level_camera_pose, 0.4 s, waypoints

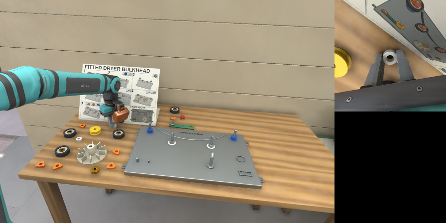R -254 581 851, 0 100 0, 72 0 69, 24. Camera 595, 2 50 86, 100 -4 0
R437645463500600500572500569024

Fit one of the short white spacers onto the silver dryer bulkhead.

R439632462500600500572500569000
